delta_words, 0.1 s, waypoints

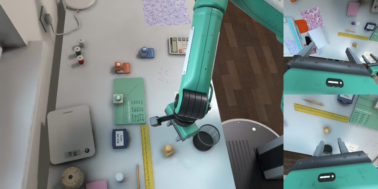R 133 777 249, -7 100 -3, -46 0 89, 48. L 53 635 -54, 0 100 0, -6 0 100, 110. Camera 1694, 3 90 44, 100 -3 0

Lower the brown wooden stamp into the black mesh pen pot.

R right 6 down 30 near 16 tipaway 0 L away 1 tipaway 0
